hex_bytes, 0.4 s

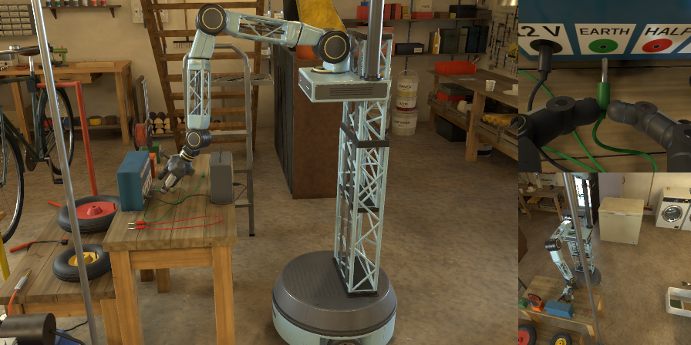R -417 784 1859, -60 80 4, 1 -3 100, 6, tips 0 -16 159, 30 96 176, 0 12 161, -30 96 176. Base. Camera 833, -1 36 93, 100 2 0

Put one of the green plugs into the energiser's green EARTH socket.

80880180680380C7DEFFF80077485E8007AF8218008BE8AB8007A882A800800800
